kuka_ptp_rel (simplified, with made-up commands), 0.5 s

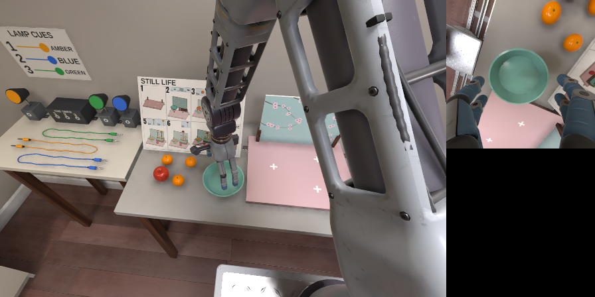R joints -31 39 120 -1 21 4, 589 243 129, 0 0 -100, 89 46 0, 122, tips 18 -69 147, 18 70 147, -18 70 147, -18 -70 147. Torso joints 556. Base. Camera 194 198 703, 64 7 -77, 10 -99 0

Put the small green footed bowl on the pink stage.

PTP_REL {A1 0.20, A2 2.67, A3 0.06, A4 0.45, A5 -2.77, A6 -2.12}
GRIP(125.7)
SET_thumb({thumb_x 0.0, thumb_y -17.9, thumb_z -10.0})
SET_index({index_x 0.0, index_y 15.8, index_z -9.3})
SET_middle({middle_x 0.0, middle_y 15.9, middle_z -9.3})
SET_ring({ring_x 0.0, ring_y -15.8, ring_z -9.3})
